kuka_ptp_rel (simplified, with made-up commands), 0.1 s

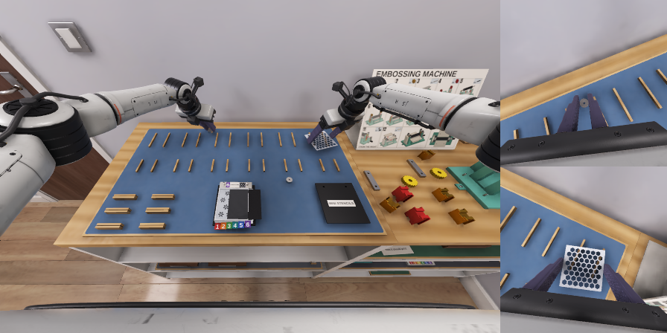R joints 88 34 -103 52 -83 58 0, 689 -300 893, 33 10 -94, 30 -95 0, 99. L joints 87 17 -106 42 -86 47 13, 752 177 898, 49 -13 -86, -25 -97 0, 21. Torso joints 389. Base. Head 0 50. Camera 147 0 1353, 64 0 -77, 0 -100 0

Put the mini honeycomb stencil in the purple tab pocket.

R: PTP_REL {A1 1.42, A2 1.55, A3 -1.15, A4 6.03, A5 -2.27, A6 -0.23, A7 5.85}
R: GRIP(95.5)
L: PTP_REL {A1 2.04, A2 3.67, A3 -1.94, A4 8.31, A5 -3.06, A6 -0.65, A7 5.94}
L: GRIP(10.3)
